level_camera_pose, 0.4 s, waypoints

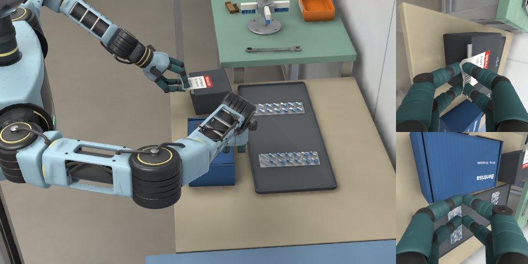R 51 1030 1237, -1 82 57, -2 -57 82, 0, tips 18 -5 130, 19 8 130, -19 7 130, -19 -7 130. L -81 1082 1561, 71 69 11, 69 -72 10, 0, tips 19 8 131, 19 -6 130, -19 -5 130, -19 8 131. Base. Camera 1961, -2 63 78, 100 3 0
R513757559499582557498443582000t500500500i500500500m500500500r500500500 L480770640571569511569428510000t500500500i500500500m500500500r500500500 B500500500

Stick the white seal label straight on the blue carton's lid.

Rt500502499i500496499m500497499r500504499 L480769640571570511569428510000t500491496i500512494m500512494r500485493
